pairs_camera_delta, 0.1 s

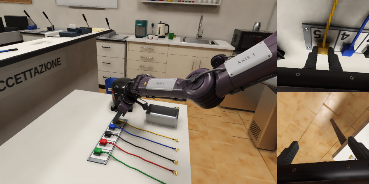R 395 34 982, -4 90 43, -88 17 -45, 110. L -112 132 894, -50 74 46, -21 41 -89, 21. Camera 537, 5 -90 -43

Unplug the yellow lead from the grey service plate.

R: position x=+0 y=+0 z=+0 rotation rx=+0.0 ry=+0.0 rz=+0.1 | L: position x=+0 y=-2 z=-1 grip=-21
